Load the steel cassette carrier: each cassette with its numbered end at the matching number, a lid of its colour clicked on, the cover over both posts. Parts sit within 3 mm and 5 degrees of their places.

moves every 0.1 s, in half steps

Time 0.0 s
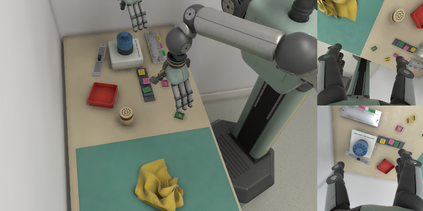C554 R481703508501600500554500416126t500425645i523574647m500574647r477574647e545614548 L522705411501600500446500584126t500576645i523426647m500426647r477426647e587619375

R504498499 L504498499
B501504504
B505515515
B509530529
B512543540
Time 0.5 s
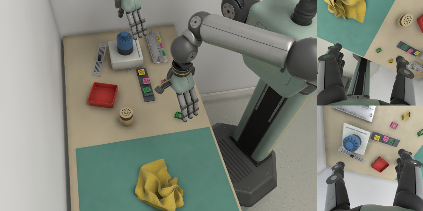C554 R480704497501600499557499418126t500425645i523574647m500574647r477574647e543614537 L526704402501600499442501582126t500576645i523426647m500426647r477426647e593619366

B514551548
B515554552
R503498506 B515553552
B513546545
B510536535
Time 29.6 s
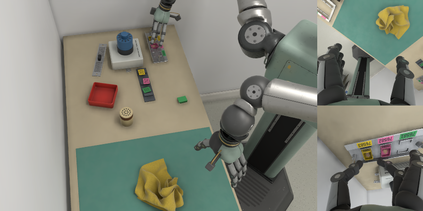C554 R507757549471595492514496401035t500473645i523595635m500525647r477594636e582640527 L555704345501600500425500567126t500576645i523426647m500426647r477426647e627620328

R525454434499446506500i500508494r500508493
R529468419497434507500i500506495r500506495
R528482415497426507500
R528492417497422508500
R527496421495420507500r500501499
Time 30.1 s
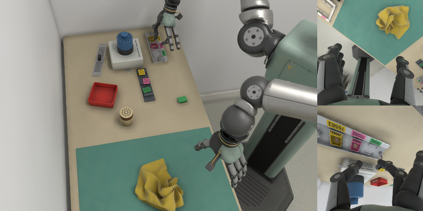C554 R514751527478593472572497431036t500472645i523602629m500526647r477602630e583629522 L555704345501600500425500567126t500576645i523426647m500426647r477426647e627620328

R525498424493416505500
R524500426493416505500
R524498428493416505500
R524498428492414503500
R522498426490414501500
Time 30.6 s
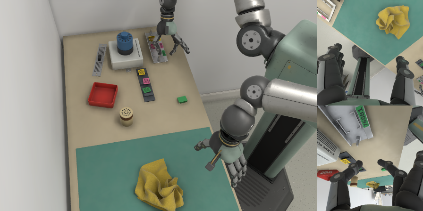C554 R521751506505590458600497505036t500472645i523602629m500526647r477602629e568624514 L555704345501600500425500567126t500576645i523426647m500426647r477426647e627620328

R522498426492414499500e421492455
R522498426492414497500
R524498426492416497500
R525498422493416497500
R523498422495416495500
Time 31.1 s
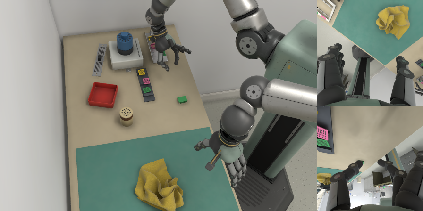C554 R527751485539587469565497576036t500472645i523602629m500526647r477602629e547620498 L555704345501600500425500567126t500576645i523426647m500426647r477426647e627620328

R524498418495416495500
R526500415495418493500
R527504411497420492500
R529510409497424492500e450518435
R528516415499434494500e453536458
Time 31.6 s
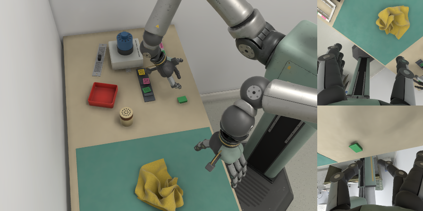C554 R534753465556583501502498600036t500472645i523602629m500526647r477602629e530620474 L555705345501600500425500567126t500576645i523426647m500426647r477426647e627619328

R525526424499444496500e452544459
R520538444499458496500e450554463
R513544466500470498500e455554466
R506538483498484500500
R503526493
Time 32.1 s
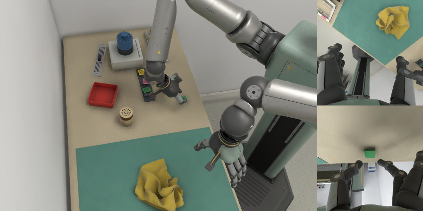C554 R538763453555581521466498594037t500472645i523602629m500526647r477602629e519632465 L554704345501600500425500567126t500576645i523426647m500426647r477426647e627619328

R502512500
R502502500500500500500
hold
R502498500
hold
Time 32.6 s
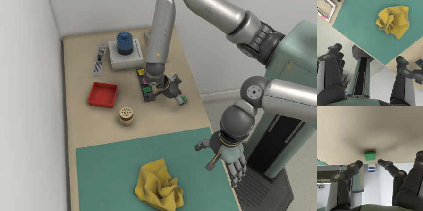C554 R538764452555581521466499594037t500472645i523602629m500526647r477602629e518634465 L555704345501600500425500567126t500576645i523426647m500426647r477426647e627619328

R502502502
R502506502
R502508500
R502510500
R502510500
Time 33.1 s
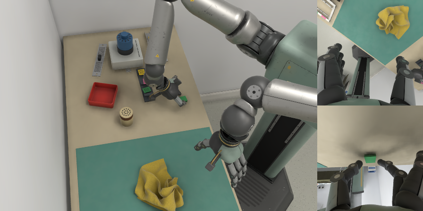C554 R538767453555581521466499594037t500472645i523602629m500526647r477602629e517636464 L555704345501600500425500567126t500576645i523426647m500426647r477426647e627619328

R502508500
R502508500
R502506500
R502506500
hold
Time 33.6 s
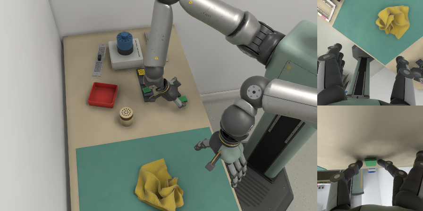C554 R538769452555581521466499594036t500473645i523602629m500526647r477602629e516638464 L555704345501600500425500567126t500576645i523426647m500426647r477426647e627619328

R502498500
R502498502
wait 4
Rm500499500
Rt500504500m500495500
hold
Rt500505500m500495500
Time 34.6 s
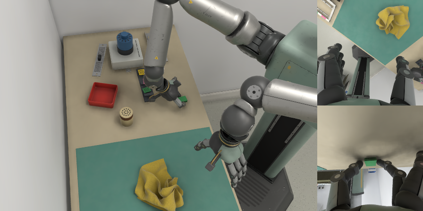C554 R538769453555581521466499594033t500473645i523602629m500524647r477602629e516638464 L555704345501600500425500567126t500576645i523426647m500426647r477426647e627619328

Rt500505500m500496500
Rt500501500m500497499
Rt500503499i500496503m500494498r500497502
Ri500494505m500495498r500496503
Rt500503499i500494505r500496503
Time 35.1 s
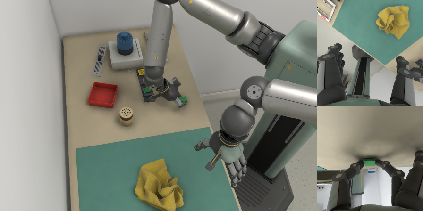C554 R538769453555581521466499594025t500477645i523599632m500519646r477600631e516638464 L555704345501600500425500567126t500576645i523426647m500426647r477426647e627619328

Ri500495504m500496499
Ri500495504r500498502
Ri500495503r500498502
hold
Ri500497502r500496503
R504488501
